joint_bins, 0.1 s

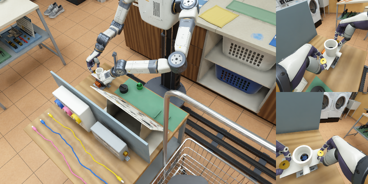R joints 13 21 -24 113 -1 -80 76, 560 -175 81, 27 34 -90, 78 -62 0, 10, tips 14 29 124, 15 63 125, 7 45 63, -10 42 56, -22 41 51. L joints 66 25 -86 84 73 -39 31, 562 -50 81, -25 -34 -91, -82 57 1, 10, tips 15 -30 124, 15 -64 125, 7 -45 63, -10 -42 56, -22 -42 51. Torso joints 818. Base. Camera 1074 786 1146, -41 -45 -79, -65 75 -8

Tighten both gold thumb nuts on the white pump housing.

129 118 126 125 109 115 143 0 128 128 128 128 128 128 128 128 128 128 128 128 128 128 128 127 121 134 113 152 114 86 0 128 128 128 128 128 128 128 128 128 128 128 128 128 128 128 128 128 128 128
